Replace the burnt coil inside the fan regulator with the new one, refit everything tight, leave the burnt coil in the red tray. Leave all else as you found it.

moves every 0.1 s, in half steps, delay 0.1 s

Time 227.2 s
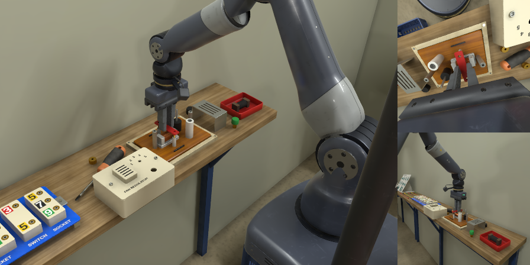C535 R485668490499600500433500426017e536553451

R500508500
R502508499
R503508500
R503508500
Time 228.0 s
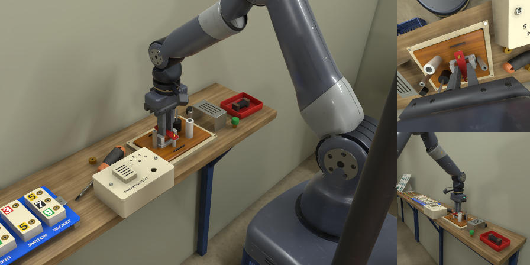C535 R485672490499600500433500426017e534554452

hold
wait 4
R500498500500502500512
hold
hold
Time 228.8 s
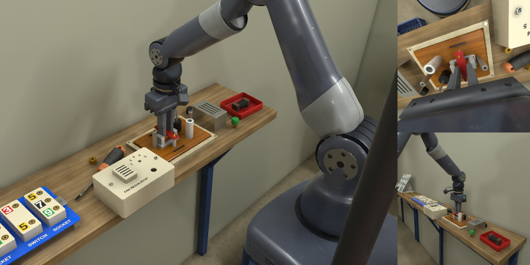C535 R485672490500600500433500426020e534554452

hold
hold
hold
R503478500
R504458499500498500505
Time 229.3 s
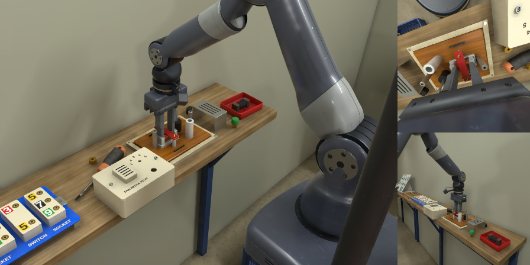C535 R485672490500600500433500426029e534555452

R503448498501494502500
R499452496500488500500
R494464492500472500500
R490480487500452500500
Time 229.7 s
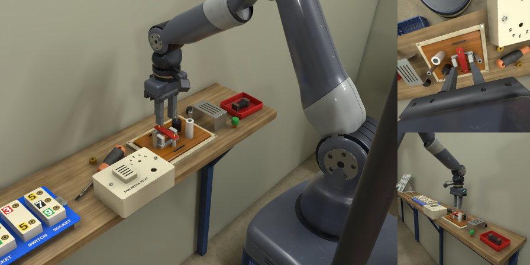C535 R485661490499600500438500421034e538551449

R488492484500436500500
R485498481500424500500
R484502480502420499500
R481504479503418500500
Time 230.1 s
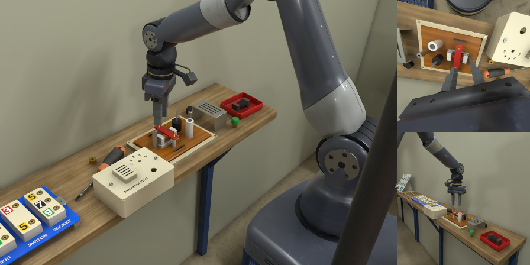C535 R482660486500600500483500401034e537550447

R481504479501416502500
R484502480500420500500
R484502480500420500500
R484502480500418500500
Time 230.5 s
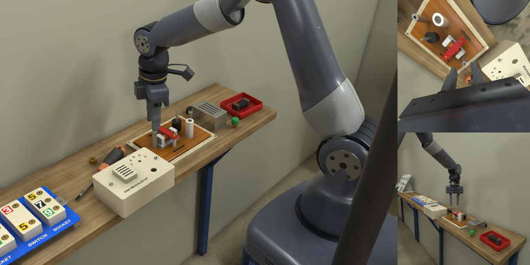C535 R477661482500600500543500410034e535551445

R484502480500416500500
R484502480500418500500
R482504481501418502500
R484506480501418502500
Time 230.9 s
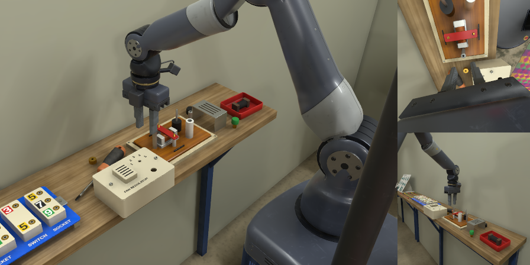C535 R473662478500600499587500451034e532552444

R484506480503418500500
R485506481502420499500
R484508480500418500500
R482508481500420500500
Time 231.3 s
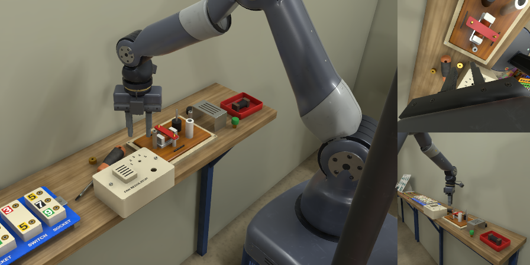C535 R469663473501600500599499510034e530553442

R484506482501422502500
R486506483501428502500
R490504485500444500500
R493502491500462500500
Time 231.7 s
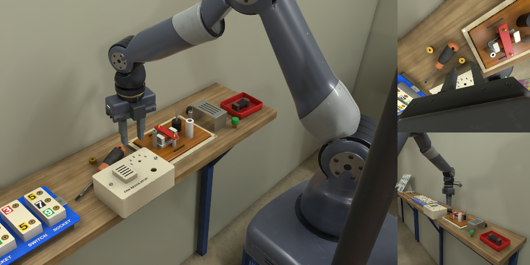C535 R465665470500600501579500561034e527555441

R496500495498476501500
R500500497498488501500
hold
R502498499501498502500
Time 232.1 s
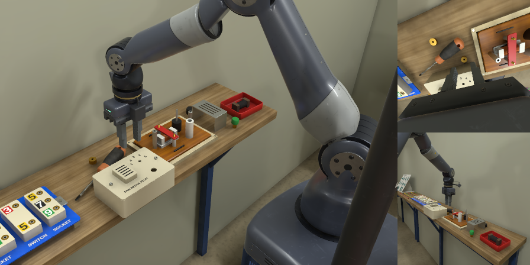C535 R464666469500600500569500573034e526555441

hold
R503498500500500500500
hold
hold
